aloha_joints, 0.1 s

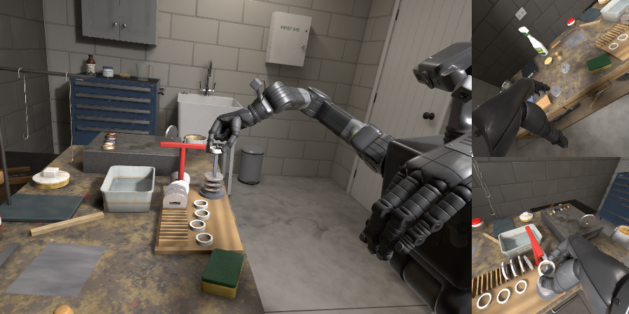R joints 141 65 -114 118 -112 69 -67, 550 -279 162, 40 41 -82, 72 -70 0, 21, tips 15 20 125, 15 68 126, 6 44 66, -10 42 59, -22 41 53. L joints -28 110 85 123 100 -95 53, 380 281 238, 0 0 -100, -100 0 0, 96, tips 15 12 123, 21 -106 124, 4 -106 125, -13 -107 122, -28 -104 102. Torso joints 178. Base. Camera 657 542 411, -19 -93 -32, -98 16 12
[-0.485, 1.913, 1.490, 2.153, 1.743, -1.665, 0.928, 1.00, 0.015, 0.012, 0.123, 0.021, -0.106, 0.124, 0.004, -0.106, 0.125, -0.013, -0.107, 0.122, -0.028, -0.104, 0.102, 2.456, 1.140, -1.994, 2.058, -1.956, 1.200, -1.171, 0.22, 0.015, 0.020, 0.125, 0.015, 0.068, 0.126, 0.006, 0.044, 0.066, -0.010, 0.042, 0.059, -0.022, 0.041, 0.053, 0.178, 0.000, 0.000, 0.000]

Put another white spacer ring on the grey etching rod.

[-0.485, 1.913, 1.490, 2.153, 1.743, -1.665, 0.928, 1.00, 0.015, 0.012, 0.123, 0.021, -0.106, 0.124, 0.004, -0.106, 0.125, -0.013, -0.107, 0.122, -0.028, -0.104, 0.102, 2.401, 1.158, -2.012, 2.091, -2.030, 1.169, -1.123, 0.07, 0.015, 0.024, 0.124, 0.016, 0.064, 0.125, 0.006, 0.044, 0.066, -0.010, 0.042, 0.059, -0.021, 0.041, 0.054, 0.178, 0.000, 0.000, 0.000]
